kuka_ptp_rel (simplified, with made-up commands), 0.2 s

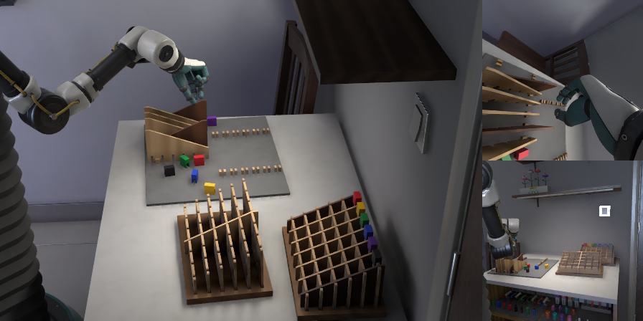R joints 24 8 90 14 -71 -35, 587 -277 153, 20 -25 -95, 87 50 6, 16, tips 15 31 124, 23 62 126, 6 62 125, -10 40 66, -22 39 60. Torso joints 442. Base. Camera -529 -1689 1067, 57 63 -53, 74 -68 -1

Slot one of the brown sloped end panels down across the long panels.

PTP_REL {A1 3.80, A2 -1.79, A3 -4.99, A4 6.82, A5 0.22, A6 -14.42}
